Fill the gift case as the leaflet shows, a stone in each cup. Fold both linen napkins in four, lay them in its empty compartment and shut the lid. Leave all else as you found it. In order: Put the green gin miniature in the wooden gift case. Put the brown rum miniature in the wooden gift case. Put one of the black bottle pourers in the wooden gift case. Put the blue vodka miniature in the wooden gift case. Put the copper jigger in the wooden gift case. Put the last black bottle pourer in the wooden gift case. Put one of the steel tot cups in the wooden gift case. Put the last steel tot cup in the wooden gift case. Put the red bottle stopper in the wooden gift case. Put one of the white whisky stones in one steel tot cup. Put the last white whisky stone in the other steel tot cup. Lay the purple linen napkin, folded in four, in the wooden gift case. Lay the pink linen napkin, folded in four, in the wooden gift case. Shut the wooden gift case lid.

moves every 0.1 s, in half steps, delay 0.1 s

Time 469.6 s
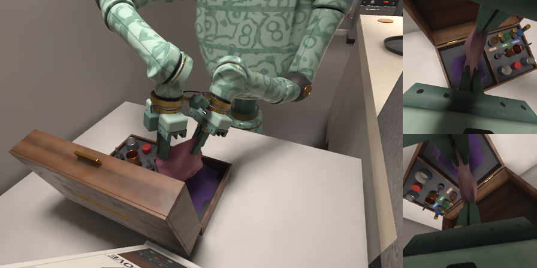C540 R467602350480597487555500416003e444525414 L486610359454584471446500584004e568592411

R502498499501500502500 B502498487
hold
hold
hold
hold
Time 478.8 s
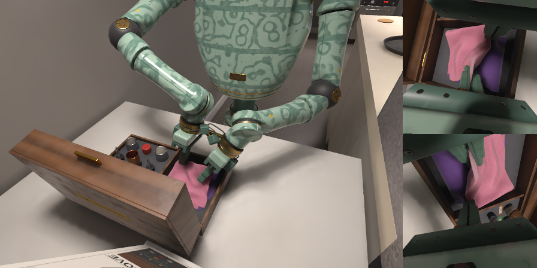C540 R477636376474596489458479412003e441550422 L492639359442581488539540583004e586594401

hold
hold
hold
R498500501500500500518 L500500500500500500517
hold
R501500502
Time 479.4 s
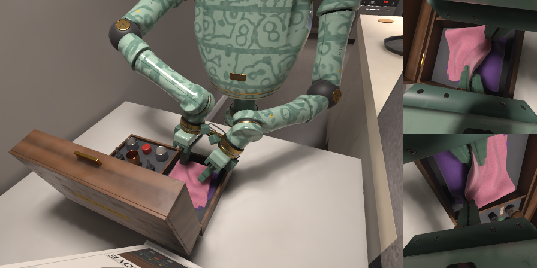C540 R477637376475596489458479411003e441551423 L493639360442581488539540583018e587594402

hold
hold
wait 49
R501496502 L504496505
R500494506500502500500 L510492509
R499492509 L514488514
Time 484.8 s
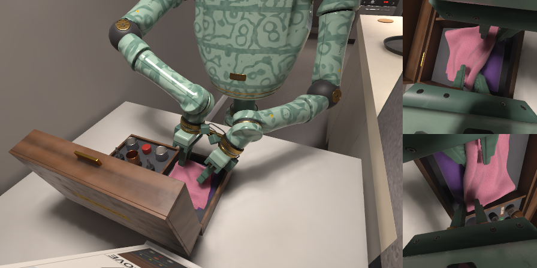C540 R477637376475596489459479411021e441551423 L493639360442581488539540583021e587594402

R500490511 L516486520
R500486513503500501500 L514484521
R502486512 L512484521
R503486509 L511484519
R502484510 L511482519e511506513
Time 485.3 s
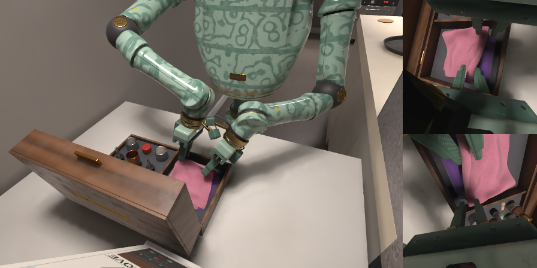C540 R477634379474596490458480412021e440549423 L497636365442581488539540583021e592596404

R502480510 L511482519
R502480510 L511480519
R502480510 L512480517
R502480510 L512480517
R503478509 L511476513
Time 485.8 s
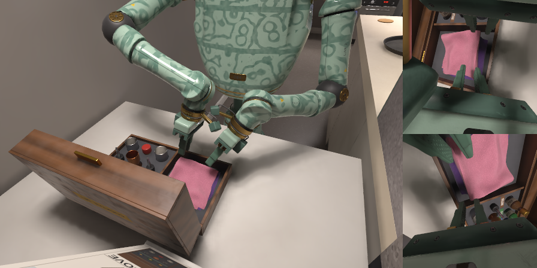C540 R478629382474596490458480412021e438546423 L500630370442581488539540583021e596597407

R503476509 L510474509
R500474506 L512474509
R500476506 L512476509
R500478506 L509478507
R502482506 L506480506
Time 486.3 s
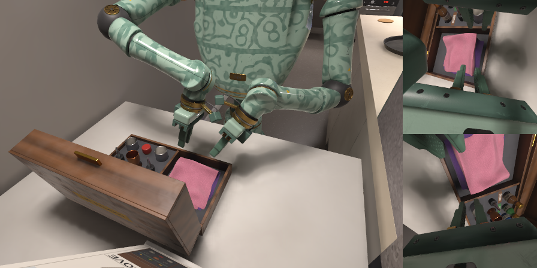C540 R478623383474596490458480412021e436542423 L503624372442581488539540583021e599597407

R501486504 L504484505
R501490504 L503490503
R501494502 L503494501
hold
hold
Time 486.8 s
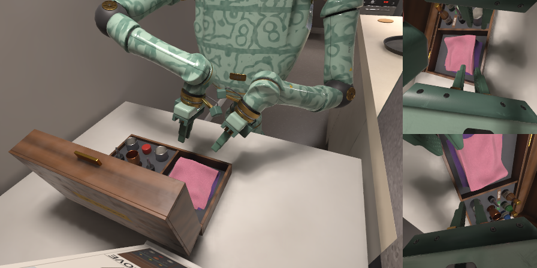C540 R479619384474596490458480412021e435540423 L504620373442581488539540583021e600596406

hold
R501494497499500496540 L508498497500494500520
R502488493497500491540 L516498492504486501500
R503482490495500485540 L526498489507478502500
R505480490495498481525 L531498487509472501500e509508520
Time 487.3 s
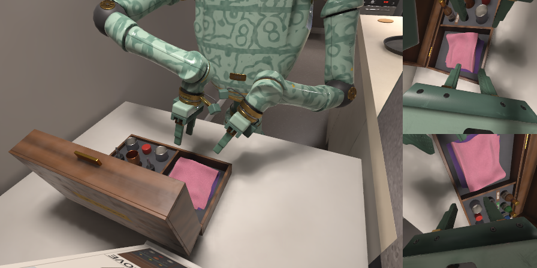C540 R479618383479597489457480412061e433540425 L507620372443581486533539586041e601596407

R506476487495498481500e475494520 L533496484511470500500e507508521
R503476486495498481500 L533496486511470500500
R503476486495498481500 L534496483509470501500
R506478487496498478500 L534498483509470501500
R506476487494500479500 L533496484511470500500
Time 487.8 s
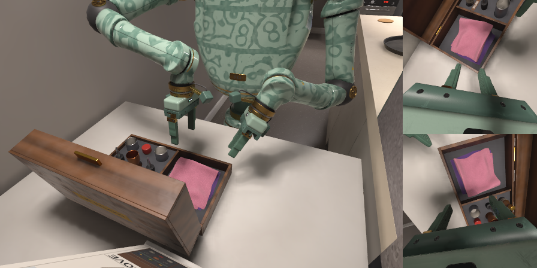C540 R480611379497599484455484412086e427539430 L516619367447582477506530595041e604598412

R503476486495500481500 L533498486511470500500
R505476485495498481500 L535496485511470500500
R506476487494498479500 L535498485511470500500
R504474488494498479500 L535498485509470501500
R504474488495498481500 L533496484509470501500
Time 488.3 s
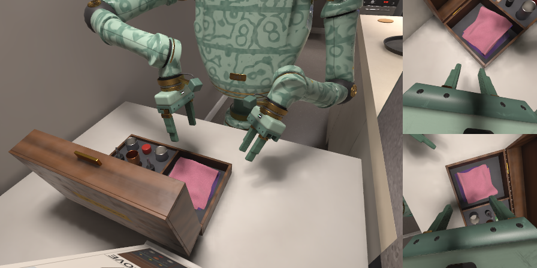C540 R481605375516596479453489412086e422541436 L525618363454584472478520595041e606599415

R505476485495500481500 L533498486511470500500
R505476485494500479500 L535498485511470500500e493506515
R503474486494498479500 L535496485509470501500
R504474488495498481500 L533496486509470501500
R504474488495498481500 L535498485511470500500
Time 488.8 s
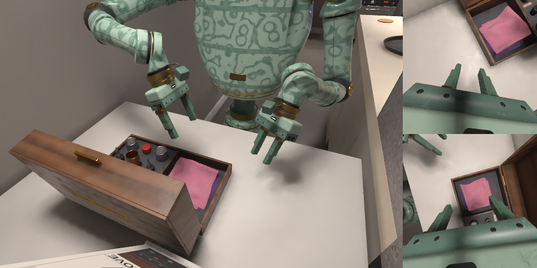C540 R482598371534590474452493412086e419543441 L535618359462586467452512587041e606600419

R505474485495498481500 L535498485511470500500
R505474485495500481500 L533498486511470500500
R504474488494500479500 L533496486509472501500
R503476490495498481500 L530496489509474501500
R503480490496498484500 L526498490507478502500
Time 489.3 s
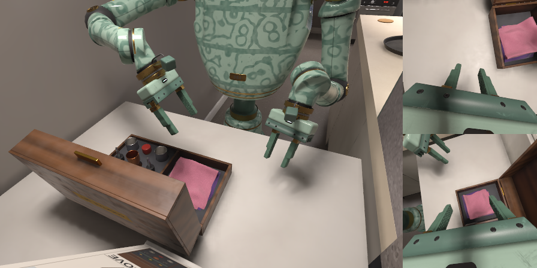C540 R483591368550581471452498412086e417546444 L544617355470589466430503571041e604601420

R504486492498500488500 L519498493504484501500
R502488495497500492500 L515500495504488499500
hold
R500498500
L500498500
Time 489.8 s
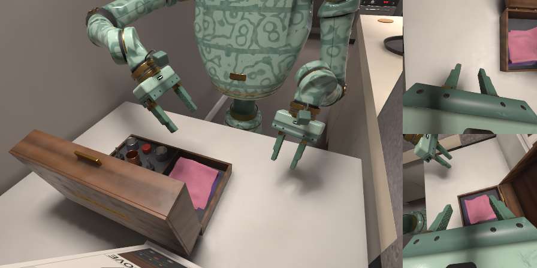C540 R483588366557577469453499412086e417547446 L548617353474590466422501562041e602601421

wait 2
R502496499499500498500
R508492497494496496500e499494498
R515486495489490493500e499494498
R520476491484488491500e501496497
R526468484479484488500e501498497
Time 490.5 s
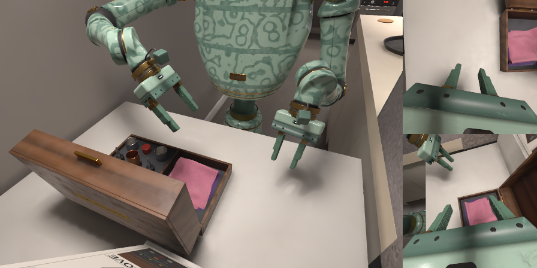C540 R485587365560574468456497410086e417547445 L548617353474590466422501563041e602601421

R531458480471482485500e502500495
R534450475463482481500e501500497
R532438471457484481500e501498497
R530428466451486482500e502498495
R526420459446492479500e504500494
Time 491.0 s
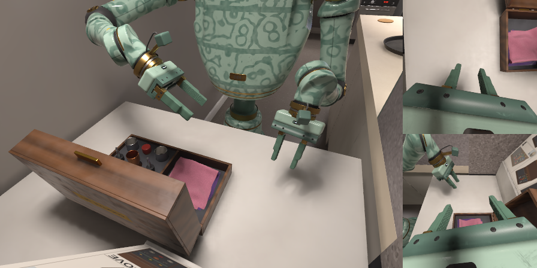C540 R493574359574554460469475409086e418546444 L548617353474590466422501563041e602601421

R515414452442498481500e504500494
R502410446439508484500e504500494
R486408439438518486500e504500494
R470412434438528493500e504498492
R453420430442538500500e505500492
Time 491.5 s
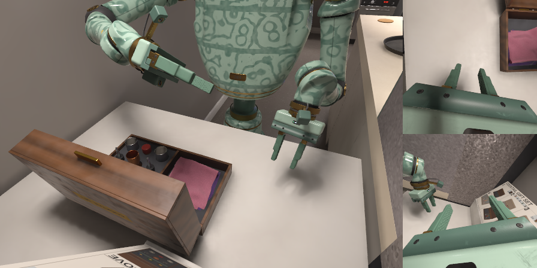C540 R495551345578515439461435435086e419545442 L548617353474590466422501563041e602601421

R436436429451546507500e505500492
R422452430459554517500e505498492
R410474433471560525500e505498492
R402494440486562533500e507498491
R399520451502562540500e507494489
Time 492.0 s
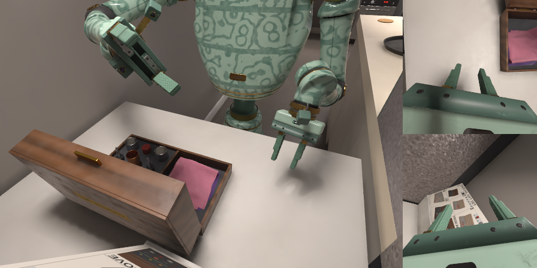C540 R476536326544491411456411487086e420544439 L548617353474590466422501563041e602601421

R404542464515556548500e505496492
R412560479529548556500e509500488
R423576494542538557500e509496488
R436586510553526558500e507494489
R451582522557512558500e509494488
